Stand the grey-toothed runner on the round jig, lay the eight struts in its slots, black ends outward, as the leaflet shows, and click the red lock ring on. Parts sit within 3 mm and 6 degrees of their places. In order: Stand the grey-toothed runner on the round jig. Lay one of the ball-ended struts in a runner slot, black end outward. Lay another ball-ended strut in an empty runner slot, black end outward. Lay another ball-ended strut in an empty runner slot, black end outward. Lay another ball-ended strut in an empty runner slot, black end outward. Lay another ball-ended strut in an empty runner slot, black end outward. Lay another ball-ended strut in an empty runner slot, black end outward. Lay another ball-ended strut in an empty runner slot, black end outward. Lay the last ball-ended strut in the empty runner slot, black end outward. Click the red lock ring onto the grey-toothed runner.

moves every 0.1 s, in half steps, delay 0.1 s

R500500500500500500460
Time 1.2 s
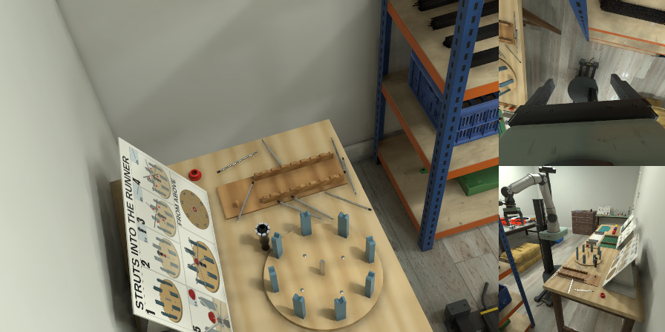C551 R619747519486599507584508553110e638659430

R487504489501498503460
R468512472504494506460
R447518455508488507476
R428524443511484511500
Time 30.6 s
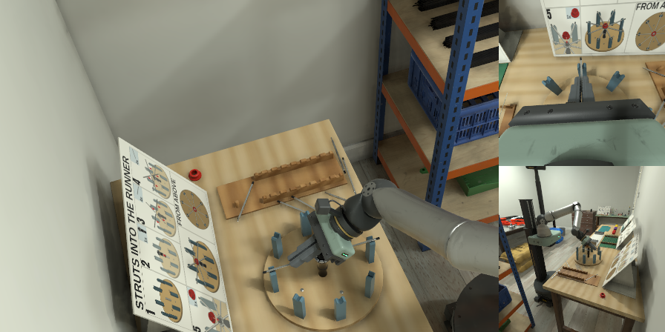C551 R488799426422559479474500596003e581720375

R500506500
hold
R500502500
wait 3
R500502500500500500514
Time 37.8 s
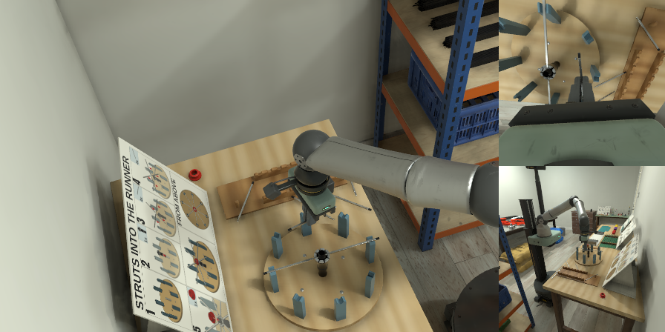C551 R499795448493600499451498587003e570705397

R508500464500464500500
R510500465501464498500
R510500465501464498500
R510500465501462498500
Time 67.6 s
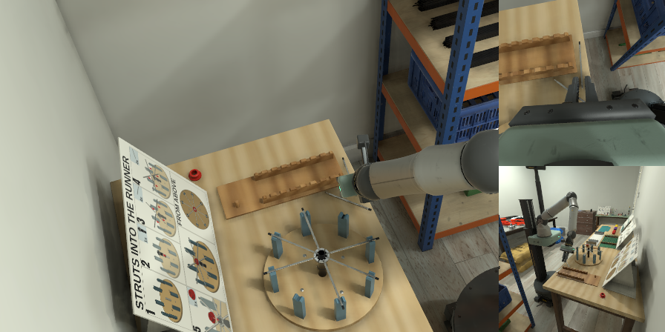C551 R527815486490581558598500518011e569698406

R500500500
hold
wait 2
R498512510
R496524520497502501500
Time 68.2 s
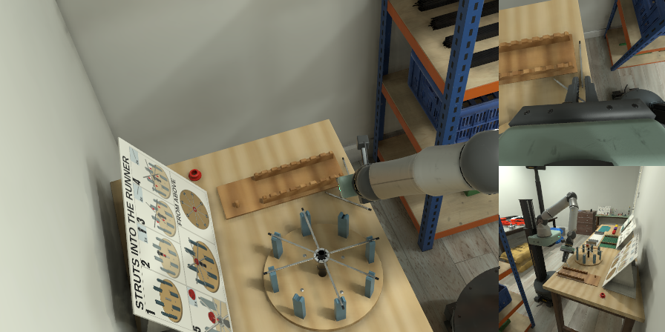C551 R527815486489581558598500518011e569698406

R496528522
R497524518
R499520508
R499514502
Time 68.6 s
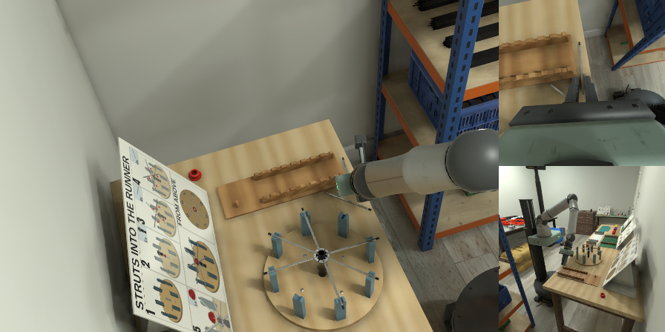C551 R526821490490581557598500517011e564702410

hold
R500502500
R500500500500500500489
R500500500
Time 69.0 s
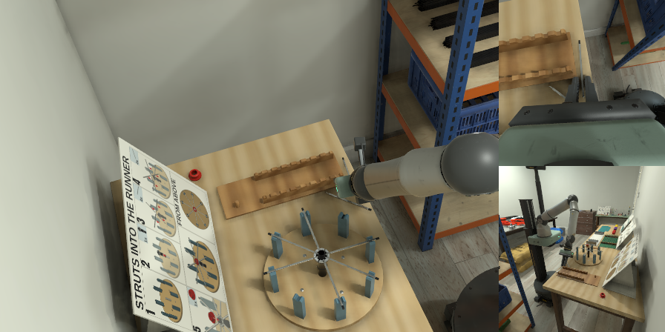C551 R526823490490581557598500517011e563704410

R500500500
hold
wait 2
R499478502500500506500
R496456505497498512500
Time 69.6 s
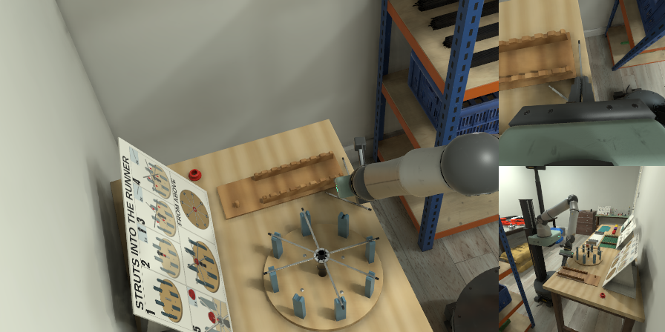C551 R526823490490581557598500517002e563704410

R493458508496498522500
R489470513494498530500
R487480512493496534500
R487484512492496536500
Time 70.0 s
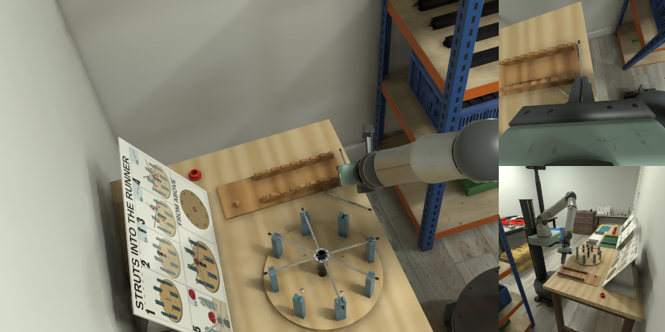C551 R524815492476580554597517518002e567697411

R489488513492498536500
R489490513492498536500e490498524
R489492513492496536500
R489492513492496536500
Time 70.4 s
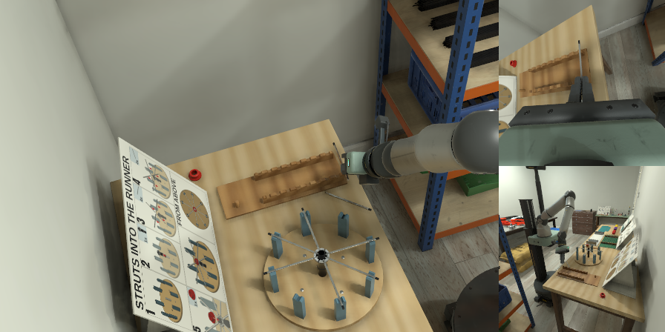C551 R521812494454574549588543518002e566695415

R489492513492496536500
R489494513492496536500
R489498513492496536500
R491500512493498534500
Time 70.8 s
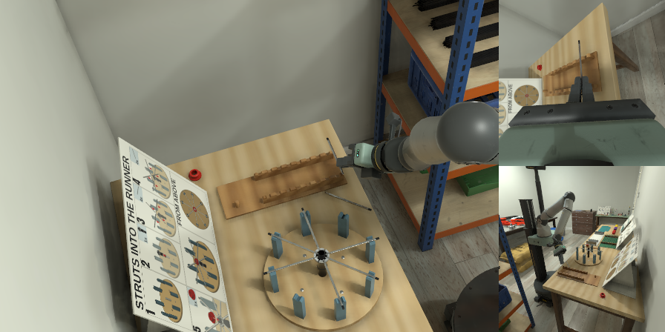C551 R519810497434561543573567517002e561699422

R492504510494498530500
R493510508495496524500
R495516507496498516500
R499520504499500508500
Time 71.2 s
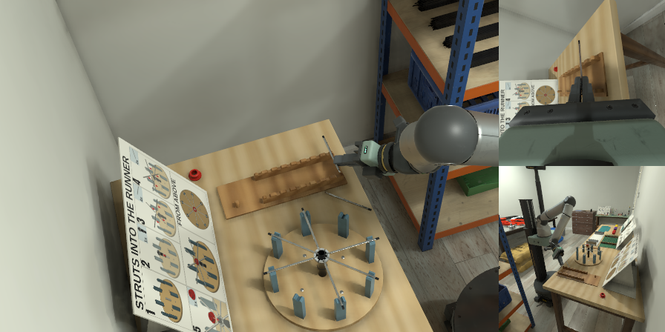C551 R517811499421547539556582515002e555707428

hold
R500504500
hold
hold
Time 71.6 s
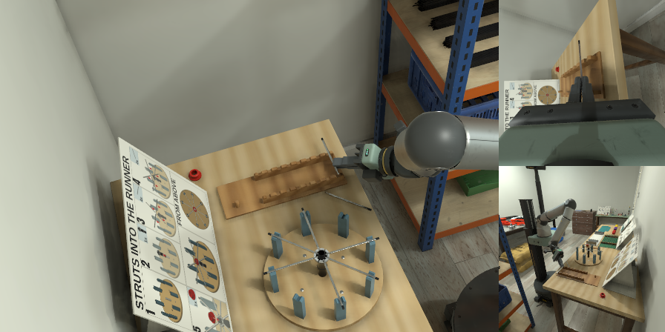C551 R517813500419544538552584514002e552712429

R500508500
R500516500
R498518499
R498514499500498500514
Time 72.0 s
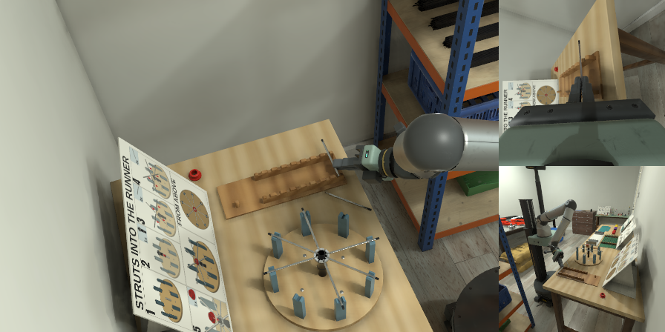C551 R517815500419544538553584514002e552714430

R500508500500498500509
hold
hold
hold
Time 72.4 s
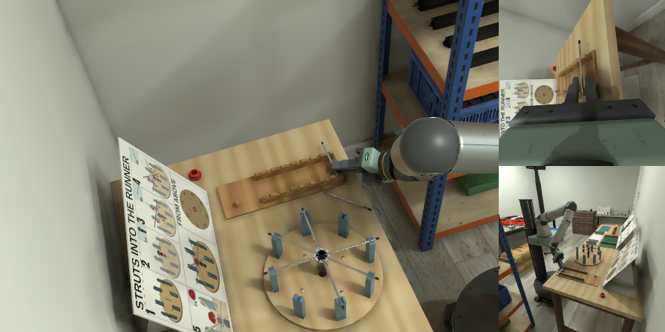C551 R517817500419544538552584515011e551716430

hold
R511492494
R522482487
R524470488
R518462492
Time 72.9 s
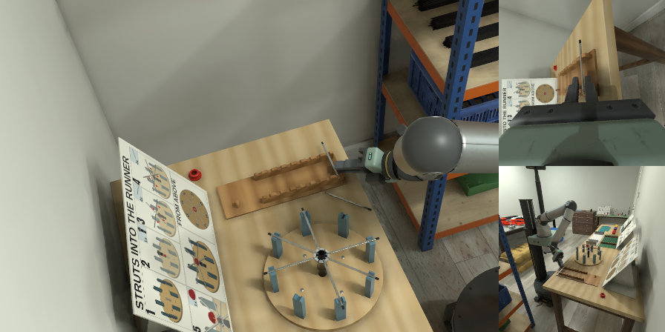C551 R519815498419544538552584515011e552714429

R513466494
R508476497
R503488499
hold
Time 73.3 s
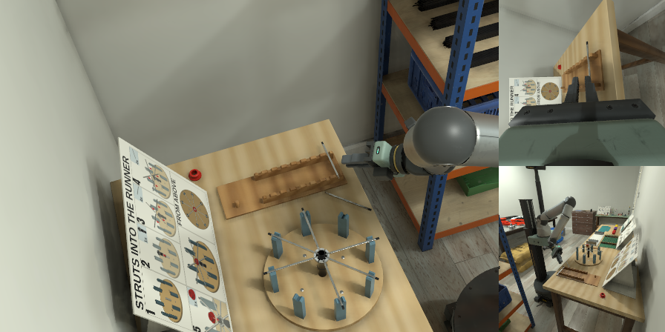C551 R522808497419544538552584515011e555707428

hold
R497500503504502491500
R494502504509504482500
R492502503513504477500
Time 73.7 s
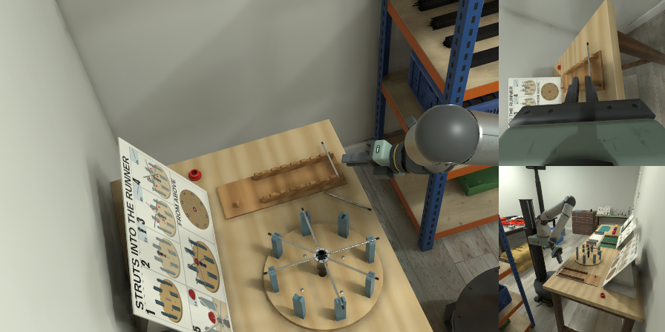C551 R522808498420546539555582515011e556705427

R491502505516504472500
R491502505517504468500
R491502505517506468500
R491502507517506468500
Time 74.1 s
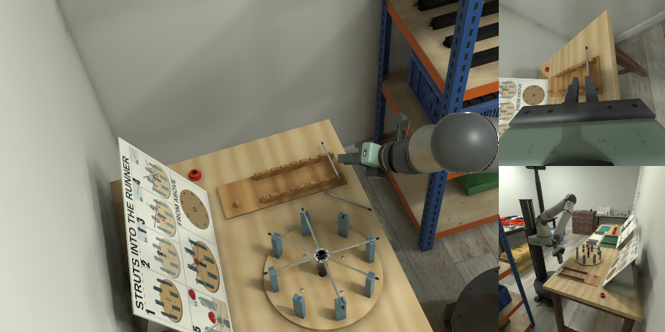C551 R520808498432556547571567523011e561702418

R491500507516504470500
R491500505516504470500
R491500505517506468500
R491500505517506468500
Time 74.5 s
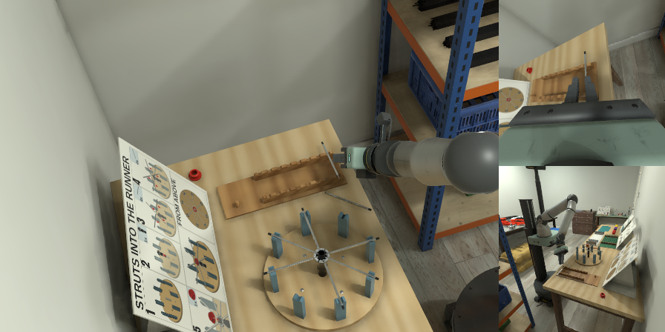C551 R518809500448564557585545527011e564703409

R493500506516506470500
R493500506516504470500
R491500505514504469500
R493500506513504473500
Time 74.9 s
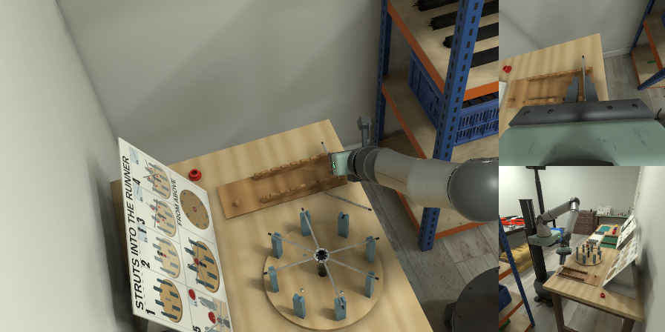C551 R517809501466566567594520528011e564709401

R496502505513504479500
R497502503508502486500
R497504501505502493500
hold
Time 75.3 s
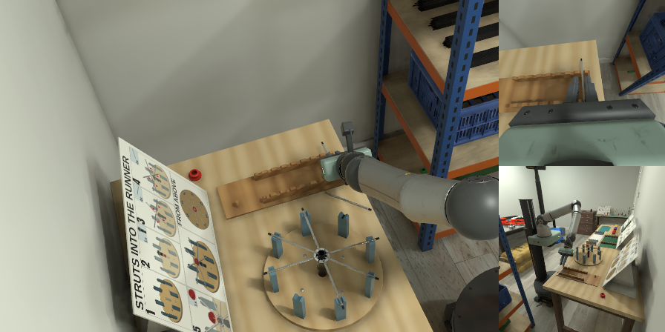C551 R515809502479565573596501527011e564715398

R498502499501500498500
hold
hold
hold
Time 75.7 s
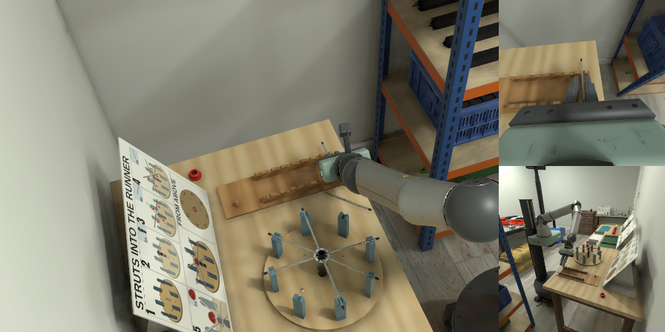C551 R515810502480564574597500526011e563716397

hold
hold
R498514510
R496526520499498502500
R496528522
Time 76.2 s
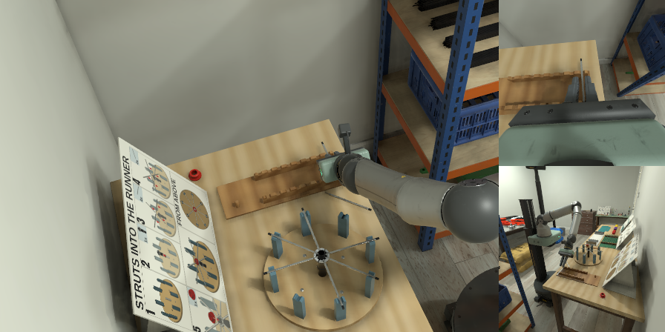C551 R515812504480564574597500526011e562717398

R497524518
R496520509
R499514502
hold
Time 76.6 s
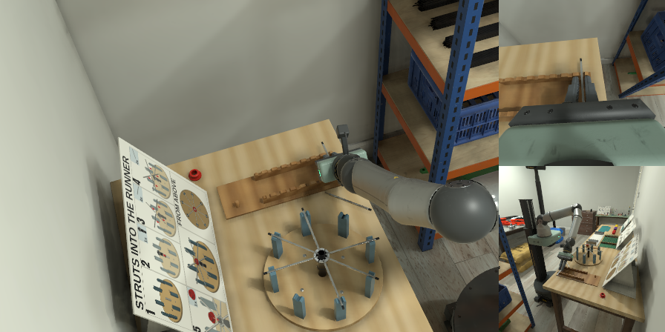C551 R514817507479564574596500527011e559722401

hold
R500500500500500500489
hold
hold
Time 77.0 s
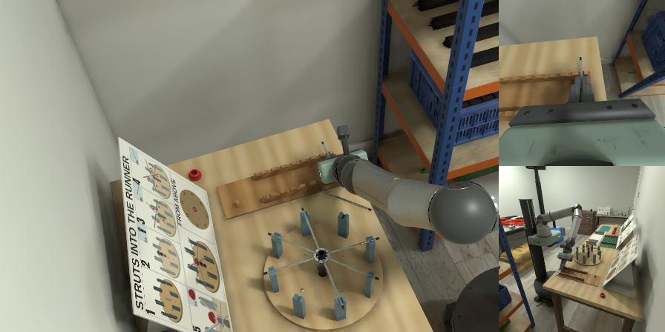C551 R514817507479564574596500527003e559723401

hold
R498472499
R496446494500496500500
R492438477500482500500
R487444463500470500500
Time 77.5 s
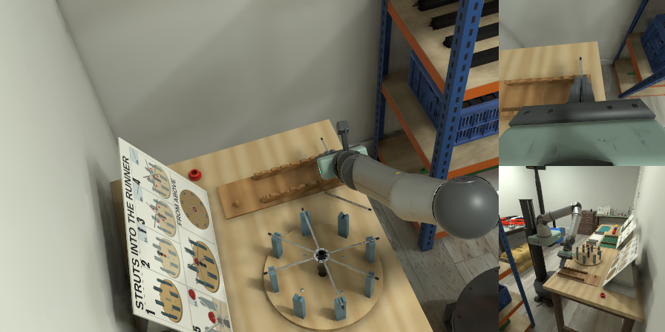C551 R514811506478564573596501528003e561717401

R485456455500466500500
R484470455500464500500
R482478454502464501500
R482484452500464500500e525472493
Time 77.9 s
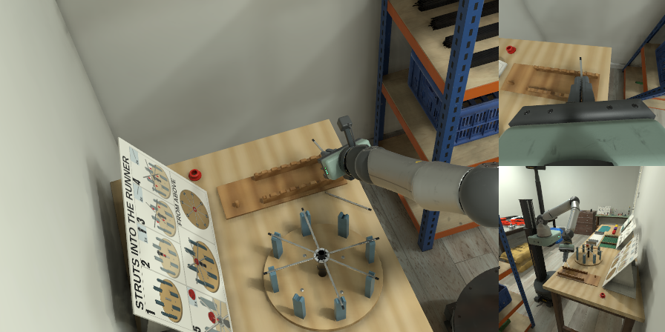C551 R511801497461564566586500551003e569706397

R483488450500464500500e522470500
R484490453500464500500
R485492451500464500500
R485494451500464500500
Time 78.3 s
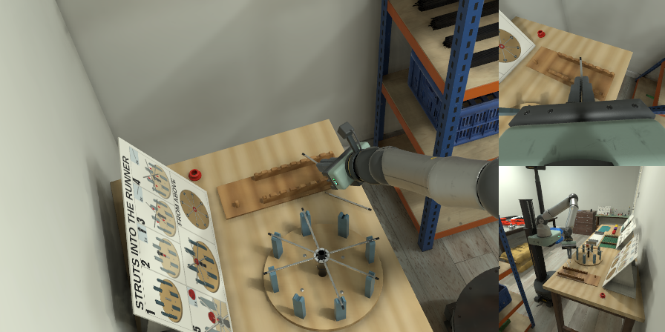C551 R507798486444564553569500573003e574701396

R485496451500464500500
R485496451498464499500
R487496452498464499500
R487498452500464500500
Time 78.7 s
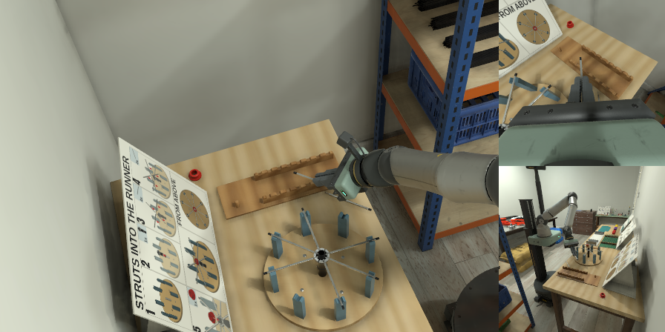C551 R504797475432564535546500589003e576697397

R486498449500464500500
R488498450499464502500
R490498451500464500500
R490498451500464500500
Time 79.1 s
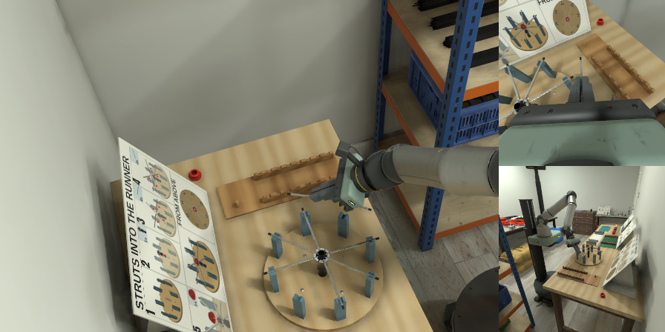C551 R501796464425564515520500598003e576695398

R490498451498464499500
R490498451498464499500
R490498449500464500500
R490498449500464500500
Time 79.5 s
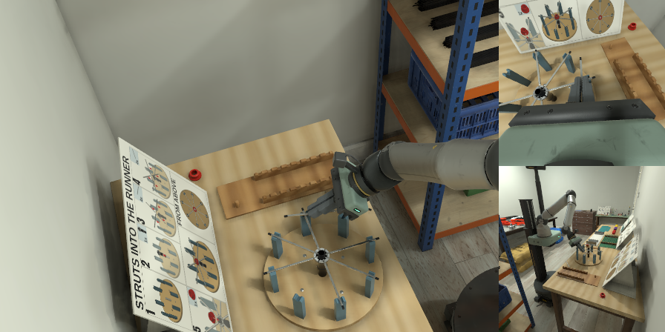C551 R499796453424564494492500600003e576693401

R490498451500464500500
R491498451500464500500
R494498450500462500500
R494498450498464499500
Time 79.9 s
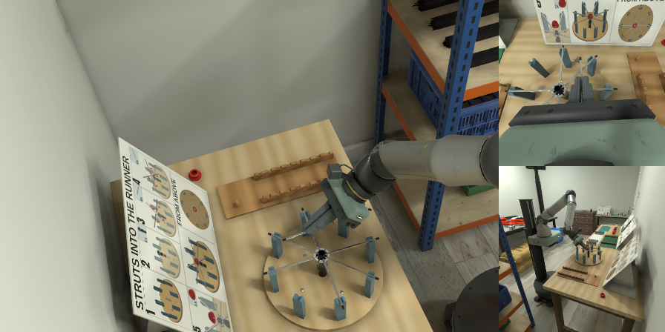C551 R497795441428564473465500594003e574693403

R491500451498464499500
R492500450500464500500
R494500450500464500500
R496500451500464500500
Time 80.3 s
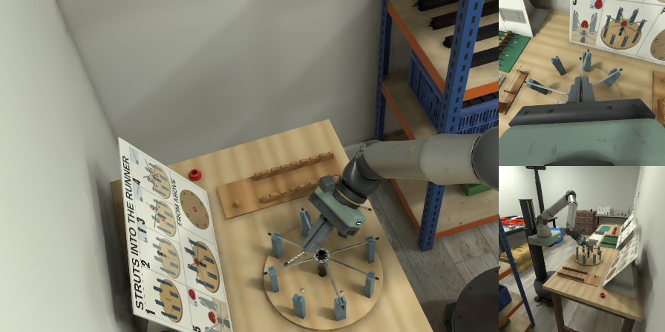C551 R496795430439564454440500580003e572695405

R494502455500464500500
R495502457500466500500
R496504462498470499500
R496506466498476499500e487520495
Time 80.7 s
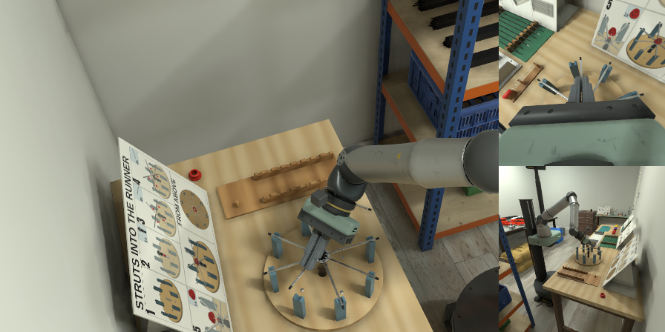C551 R495795420453565440421500561003e569698406

R497508480500484500500
R500508489500492500500
R500506496
R499504497
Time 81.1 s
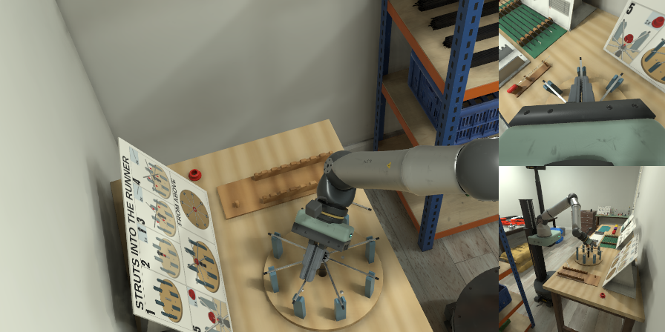C551 R495797415462564434413500550003e567701406

hold
hold
R500500500500498500500
hold
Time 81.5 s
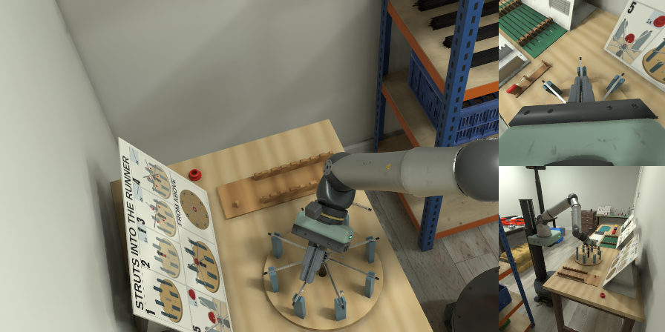C551 R494797414462564433413501550003e567701405

hold
R502510505
R503518508501500503500
R502518505
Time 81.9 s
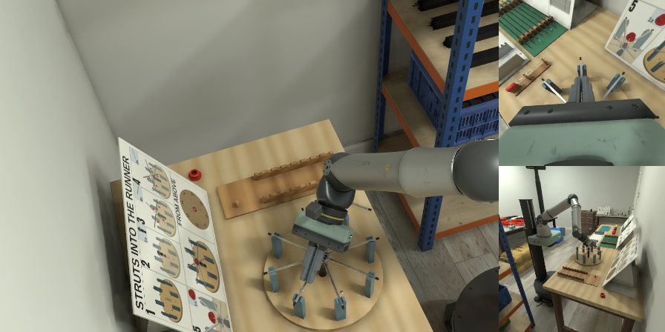C551 R495799415462564433413500549003e566702406

R502512501
R500508500
hold
hold
R500500500
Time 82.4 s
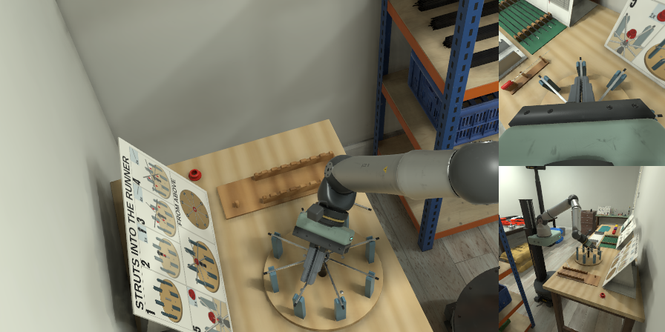C551 R495801415462564433413499549003e565704406

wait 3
R500500500500500500514
R500500500500500500508
hold
hold
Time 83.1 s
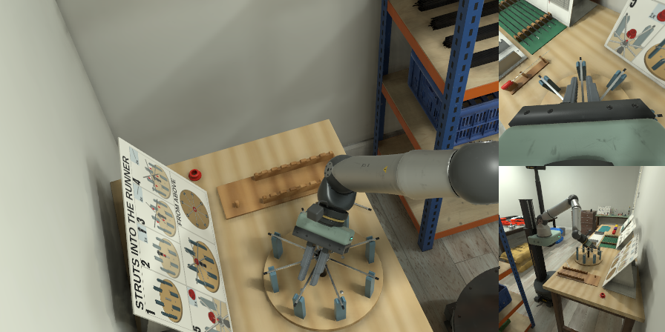C551 R495801415462564433413499549011e565704406

R501494503500502500500
R503478510500506500500
R507466520501514498500
R513472533501526498500
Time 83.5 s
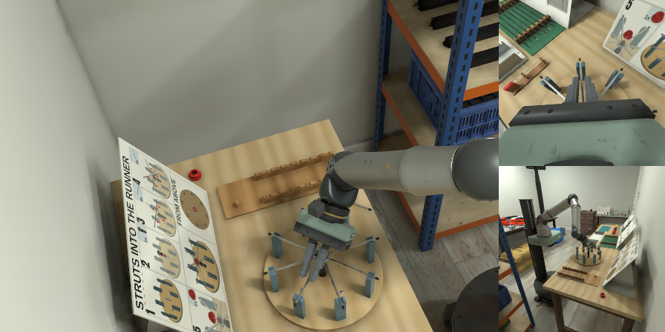C551 R495798417459564435415499552011e566702406

R517482543500532500500
R518488548500534500500
R518492548500536500500
R519496549500536500500
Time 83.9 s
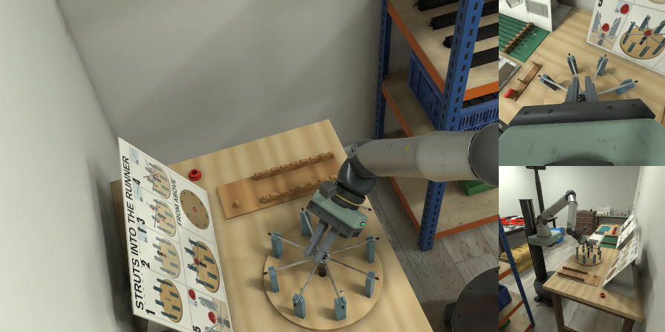C551 R499794427445564447430500572011e571694407

R519498549500534500500e516488491
R519500549501534498500
R519500549501536498500
R519500549500536500500
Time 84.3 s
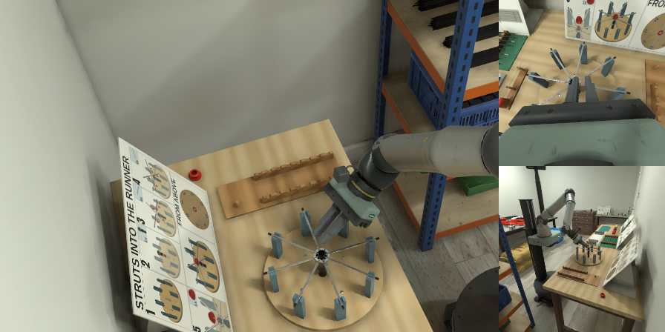C551 R503793438433565463452500588011e575691406

R521502549500536500500
R520502551500536500500
R521502549500534500500
R522504548501534498500
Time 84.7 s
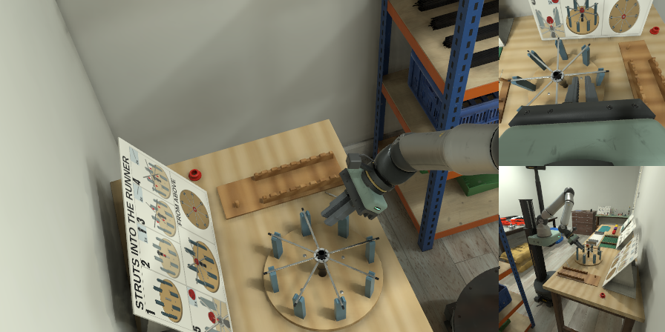C551 R508794449426565483478501598011e578689405

R523506550501536498500
R523506550502536501500
R523508550502534501500
R523512550500534500500
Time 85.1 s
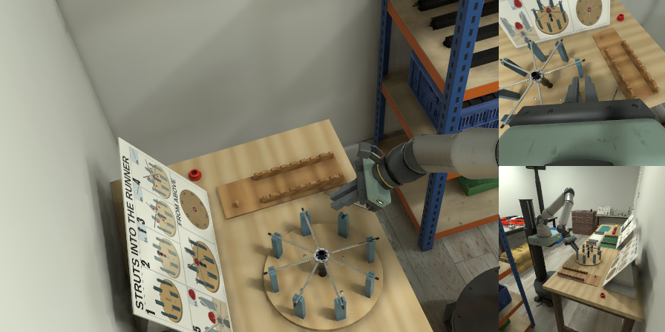C551 R513795460424565503505500600011e579689402

R523516550500536500500
R526520549501536498500
R526526549501536498500
R524540548500534500500
